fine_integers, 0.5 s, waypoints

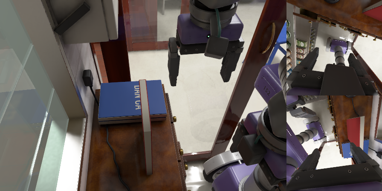R 446 -16 281, 0 0 -100, 99 -13 0, 94. L 399 158 194, 0 0 -100, 0 -100 0, 94. Camera 608 289 595, -10 -66 -74, -98 20 -4
44617,-1648,28140,23628,20681,-86,9374,39935,15805,19381,-31416,0,-2,9400

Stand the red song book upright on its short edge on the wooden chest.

done
